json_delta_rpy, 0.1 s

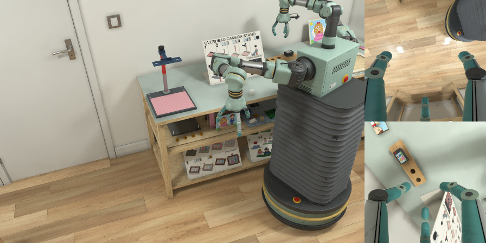R 591 -349 241, 0 0 -100, -25 97 0, 69, tips 0 -43 147, 37 21 147, -37 22 147. L 49 608 252, 0 0 -100, 0 -100 0, 142, tips 0 82 147, 71 -41 147, -71 -41 147. Base. Camera -872 1507 1216, 67 -44 -59, -59 -80 -7

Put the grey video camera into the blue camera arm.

{"right": {"position": {"x": 3.3, "y": -18.2, "z": -19.4}, "rotation": {"roll": 0.0, "pitch": 0.1, "yaw": 4.2}}}
